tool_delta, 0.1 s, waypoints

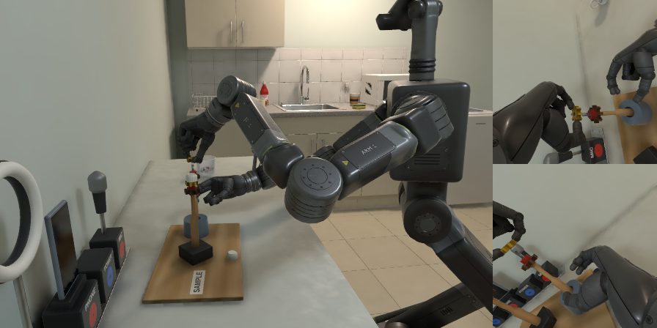R -118 359 916, -46 21 -86, -88 0 47, 42, tips 15 18 124, 24 75 125, 6 75 125, -10 40 67, -22 39 60. L -152 238 867, -43 87 -25, 53 2 -85, 13, tips 18 -27 107, 18 -65 108, 6 -45 63, -10 -42 56, -22 -42 51. Base. Camera 453, 0 27 96, 100 1 0

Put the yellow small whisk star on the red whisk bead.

R500500500498500500501t500500500i500499500m500500500r500500500l501500499 L500501500501500501487t500498499i501506498m500500501r500500500l500500500 B500500500
